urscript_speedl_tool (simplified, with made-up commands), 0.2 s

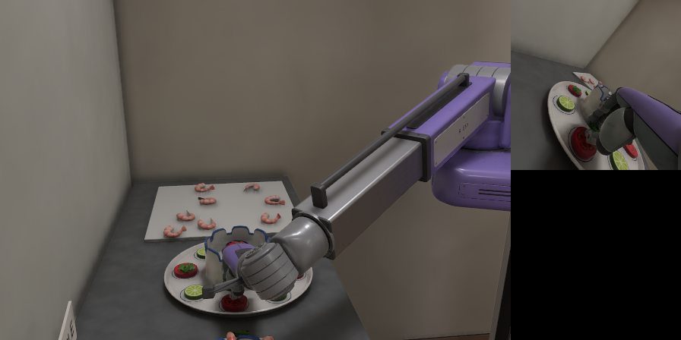R -51 493 790, -12 90 41, -25 -43 87, 9, tips 16 33 122, 23 61 122, 7 54 124, -8 31 75, -18 31 68. Base. Camera 532, 0 31 95, 100 1 0

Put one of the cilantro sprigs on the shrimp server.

speedl(in_tool([0.000, 0.000, 0.000, 0.00, 0.00, 0.00]), a=5)
rq_move(255)
set_thumb([0.000, 0.000, 0.000])
set_index([0.000, 0.000, 0.000])
set_middle([0.000, 0.000, 0.000])
set_ring([0.000, 0.000, 0.000])
set_little([0.000, 0.000, 0.000])
set_base([0.000, 0.000, 0.00])
